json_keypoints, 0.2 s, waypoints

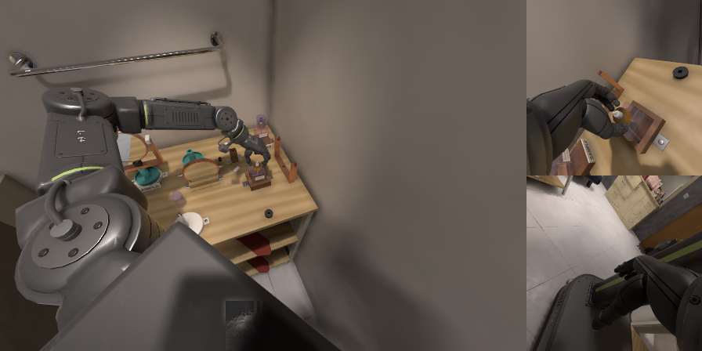R -6 -240 553, -3 13 -99, -93 35 7, 81, tips 13 -10 103, 18 89 104, 3 90 105, -11 90 102, -24 88 86. L 470 323 863, -1 1 -100, -57 82 1, 31, tips 14 -18 105, 20 -63 106, 5 -62 105, -8 -34 53, -18 -33 48. Base. Head 35 51. Camera 113 44 1362, 51 36 -78, 57 -82 0
{"right": {"points": [-2.6, -255.3, 671.5, 40.7, -257.6, 548.9, -53.2, -222.4, 556.3], "thumb": [12.6, -10.4, 103.3], "index": [17.7, 89.0, 104.3], "middle": [3.3, 89.6, 105.3], "ring": [-10.5, 89.9, 102.2], "little": [-23.6, 87.9, 85.7]}, "left": {"points": [471.2, 321.7, 983.0, 455.5, 343.7, 863.3, 484.9, 301.6, 862.7], "thumb": [13.9, -18.2, 104.7], "index": [20.2, -62.7, 105.6], "middle": [5.3, -61.6, 105.3], "ring": [-8.4, -33.9, 52.8], "little": [-17.8, -32.5, 48.1]}, "base": [0.0, 0.0, 0.000], "head": [0.611, 0.898]}

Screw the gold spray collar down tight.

{"right": {"points": [-2.6, -255.4, 671.5, 40.7, -257.5, 548.8, -53.3, -222.4, 556.3]}, "left": {"points": [470.6, 321.0, 983.4, 447.1, 335.4, 863.6, 493.3, 308.2, 863.3], "thumb": [13.2, -16.2, 104.7], "index": [20.1, -63.3, 105.5], "middle": [5.2, -62.0, 105.3], "ring": [-8.4, -33.9, 54.7], "little": [-17.7, -32.5, 48.7]}, "head": [0.609, 0.898]}
